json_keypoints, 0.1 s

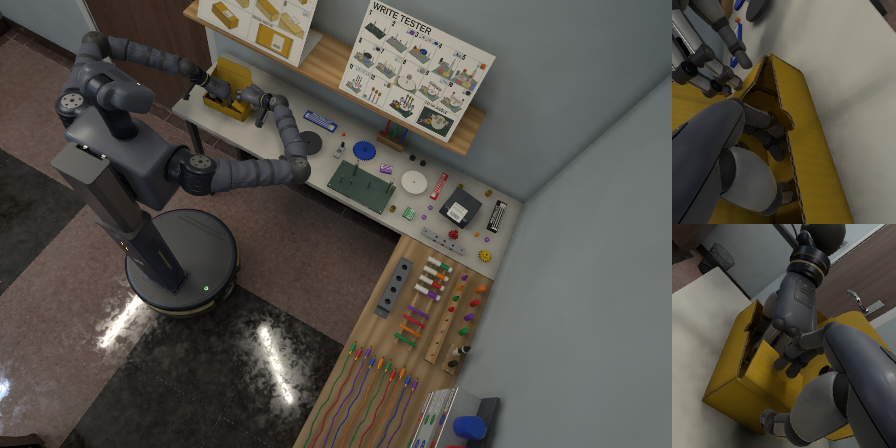R 549 -81 877, 24 37 -90, -2 92 38, 42, tips 15 18 124, 24 75 126, 6 75 125, -10 40 66, -21 39 59. L 548 30 819, 27 0 -96, -18 98 -5, 25, tips 14 -26 125, 25 -68 125, 7 -66 126, -10 -40 66, -22 -39 60. Base. Camera -424 -790 2324, 42 9 -90, 44 -89 12
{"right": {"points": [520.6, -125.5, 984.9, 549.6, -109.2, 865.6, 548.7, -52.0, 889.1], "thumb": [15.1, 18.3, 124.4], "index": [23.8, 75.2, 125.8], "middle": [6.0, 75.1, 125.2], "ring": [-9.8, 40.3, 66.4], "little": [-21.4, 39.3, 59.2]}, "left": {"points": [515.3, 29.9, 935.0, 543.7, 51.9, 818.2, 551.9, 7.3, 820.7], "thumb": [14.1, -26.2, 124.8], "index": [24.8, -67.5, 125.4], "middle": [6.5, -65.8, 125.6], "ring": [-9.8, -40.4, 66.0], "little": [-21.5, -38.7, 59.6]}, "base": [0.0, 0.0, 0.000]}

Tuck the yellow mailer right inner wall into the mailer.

{"right": {"points": [522.7, -121.8, 981.3, 551.4, -105.7, 862.2, 550.6, -50.8, 884.1], "thumb": [15.1, 21.3, 124.4], "index": [23.8, 73.2, 125.8], "middle": [6.0, 74.1, 125.2], "ring": [-9.9, 40.1, 66.1], "little": [-21.2, 39.3, 58.4]}, "left": {"points": [517.2, 33.7, 918.8, 545.5, 50.0, 802.3, 551.0, 20.0, 803.4], "thumb": [14.6, -26.7, 125.0], "index": [23.8, -59.5, 124.4], "middle": [6.6, -66.0, 125.7], "ring": [-9.8, -40.4, 65.5], "little": [-21.3, -38.8, 59.6]}, "base": [0.1, 0.0, 0.000]}
